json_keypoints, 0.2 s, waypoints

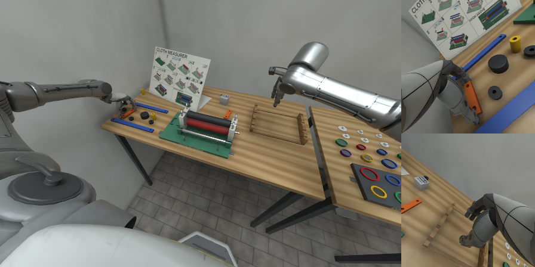R 758 -97 183, 0 0 -100, 100 0 0, 50, tips 13 18 134, 25 84 135, 6 84 135, -11 84 131. L 600 671 16, 1 0 -100, -99 15 -1, 78, tips 9 7 134, 26 -88 135, 7 -88 135, -11 -45 62. Base. Camera 130 30 542, 64 24 -73, 35 -94 0
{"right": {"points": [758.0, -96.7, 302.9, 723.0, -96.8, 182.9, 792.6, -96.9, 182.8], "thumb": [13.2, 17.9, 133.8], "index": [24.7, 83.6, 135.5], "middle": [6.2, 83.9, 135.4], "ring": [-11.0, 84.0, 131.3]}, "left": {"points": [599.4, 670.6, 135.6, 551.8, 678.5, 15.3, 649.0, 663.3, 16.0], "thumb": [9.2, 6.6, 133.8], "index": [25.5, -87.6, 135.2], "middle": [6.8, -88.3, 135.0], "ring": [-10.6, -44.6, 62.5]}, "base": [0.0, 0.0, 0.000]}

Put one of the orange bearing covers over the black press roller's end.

{"right": {"points": [758.2, -96.5, 302.7, 723.2, -96.6, 182.8, 792.8, -96.6, 182.6], "thumb": [12.8, 17.2, 133.8], "index": [24.7, 83.4, 135.5], "middle": [6.2, 84.0, 135.4], "ring": [-11.0, 83.7, 131.2]}, "left": {"points": [600.7, 656.1, 161.4, 560.2, 662.2, 41.1, 642.9, 650.4, 41.7], "thumb": [9.1, -24.4, 136.3], "index": [24.3, -73.1, 133.4], "middle": [6.6, -74.3, 131.8], "ring": [-10.6, -44.8, 61.5]}, "base": [-0.1, 0.0, 0.000]}
